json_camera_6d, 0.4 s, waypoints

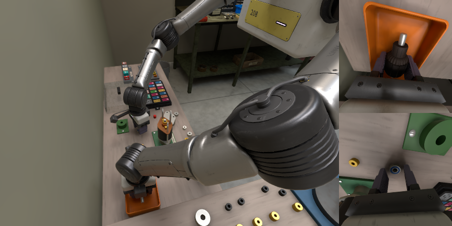R -133 65 748, -2 72 69, -58 -57 58, 40. L -93 251 541, -3 72 69, 97 -14 19, 43. Base. Camera 591, 3 -73 -69
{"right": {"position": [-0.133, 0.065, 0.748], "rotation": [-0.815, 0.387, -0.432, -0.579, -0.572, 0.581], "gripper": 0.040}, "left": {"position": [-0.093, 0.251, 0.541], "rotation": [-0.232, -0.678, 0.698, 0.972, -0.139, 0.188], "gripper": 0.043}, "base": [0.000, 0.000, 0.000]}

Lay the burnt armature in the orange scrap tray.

{"right": {"position": [-0.133, 0.065, 0.748], "rotation": [-0.815, 0.387, -0.433, -0.580, -0.571, 0.581], "gripper": 0.040}, "left": {"position": [-0.094, 0.262, 0.551], "rotation": [-0.231, -0.678, 0.698, 0.972, -0.137, 0.189], "gripper": 0.034}, "base": [0.000, 0.000, 0.000]}
